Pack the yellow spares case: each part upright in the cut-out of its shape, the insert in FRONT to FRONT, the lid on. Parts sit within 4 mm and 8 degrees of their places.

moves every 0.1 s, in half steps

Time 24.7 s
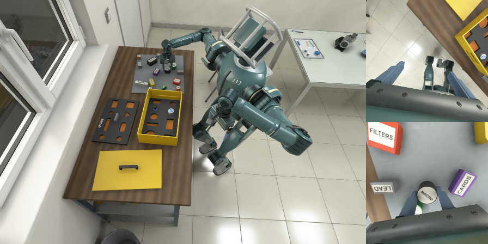C554 R480772564500600501402501480047e550714593 L545702380500600500452500588110e610666346

hold
hold
R500482500e501508498
R499464497500500500505
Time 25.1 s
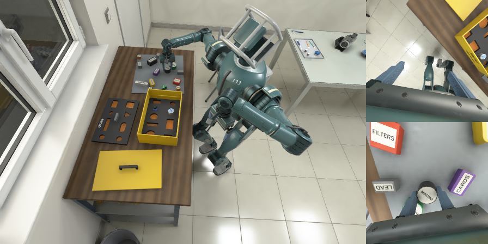C554 R480770564500600501402500481047e550715593 L545702381500600500452500588110e610666346

R498454487
R496450473
R494448452
R491452432e449488494
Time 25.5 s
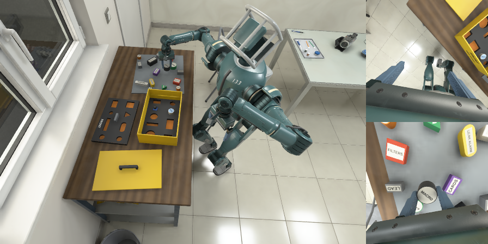C554 R479759556500600501402500480047e546713593 L545702381500600500452500588110e610666346

R487458414e433482490
R486464402
R484470397
R483476399
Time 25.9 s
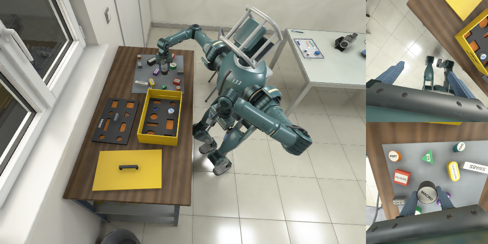C554 R475752535500600501402501481047e530706590 L545702381500600500452500588110e610666346

R484480397
R484482397
R484484397
R483484394
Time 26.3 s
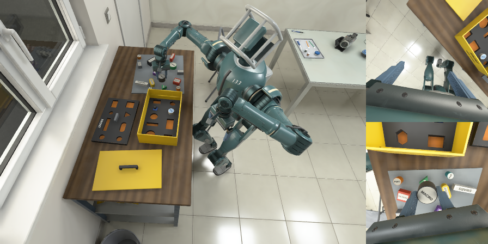C554 R472749513501600501402501480047e510695580 L545702381500600500452500588110e610666346

R482484396e424446426
R482484396e431446421
R482484396
R483486394
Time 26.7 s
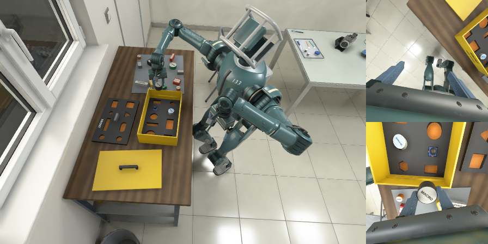C554 R468746490500600501402501480047e495685563 L545702381500600500452500588110e610666346

R482490396
R482496396
R484506397
R483520399e470490398
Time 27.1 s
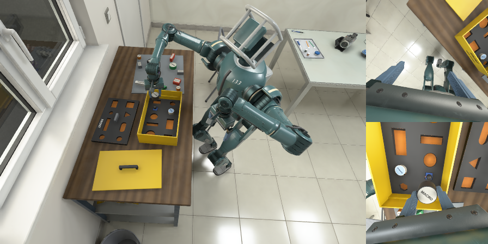C554 R464746467501600501402501480047e485680542 L545702380500600500452500588110e610666346

R485536413e477502411
R487548430
R490560450
R493568467
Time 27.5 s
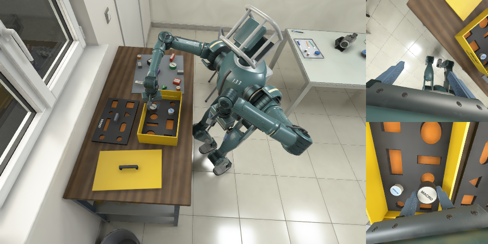C554 R462758453501600501402501480047e480683525 L545702380500600500452500588110e610666346

R496560486
R497548496
R500532500
R500518500
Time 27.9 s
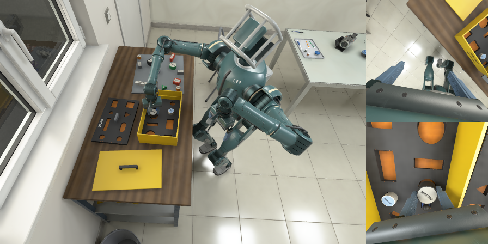C554 R462767452500600500402500480047e479688522 L545702380500600500452500588110e610666346

R500506500
hold
hold
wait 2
R499502502
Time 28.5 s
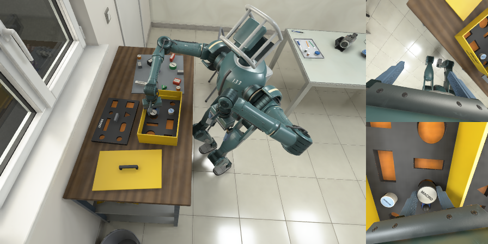C554 R462767452500600500402500480047e479689522 L545702380500600500452500588110e610666346

R498506499
R500512500
R500514500
R500516500
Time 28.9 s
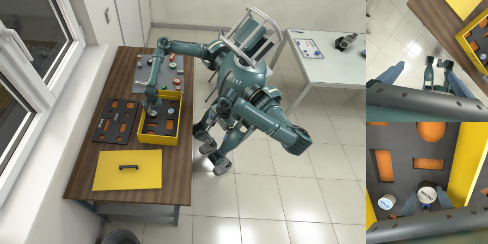C554 R461770452500600501402500480047e479690521 L545702380500600500452500588110e610666346

R500516500
R500514500
R500510500
R500506500
